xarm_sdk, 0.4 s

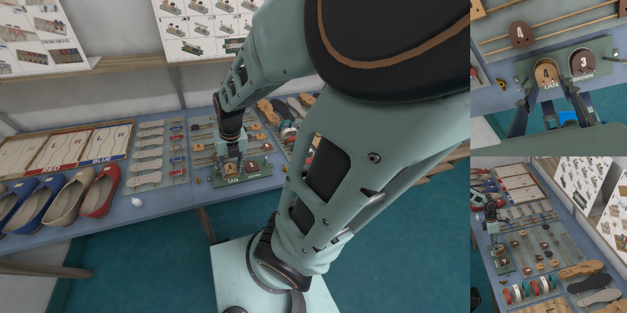R 338 44 58, 0 0 -100, 1 -100 0, 51. Base. Camera -5 116 552, 62 -16 -77, -25 -97 0
arm.set_servo_cartesian([338.1, 44.4, 57.7, 179.9, 0.0, 0.3])
arm.set_gripper_position(316)
base.move(0.0, 0.0, 0.0)

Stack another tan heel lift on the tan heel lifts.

arm.set_servo_cartesian([338.0, 44.5, 48.5, 179.9, -0.1, 0.4])
arm.set_gripper_position(252)
